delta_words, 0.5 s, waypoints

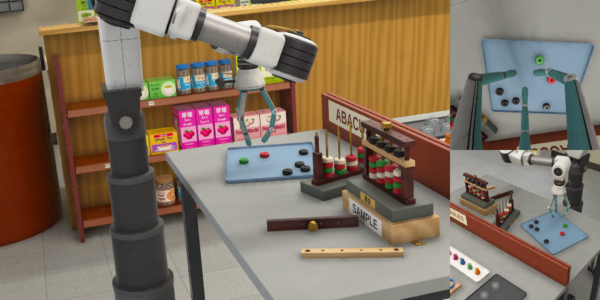R 38 533 1944, 0 100 -1, 48 1 88, 43, tips 0 -28 199, 24 14 200, -24 14 200. Base. Camera 1468, -2 28 96, 100 8 0

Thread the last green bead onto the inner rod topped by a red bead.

R left 31 down 52 away 41 tipaway 1 cw 1 open 1t500500500i500500500m500500500 B500500500
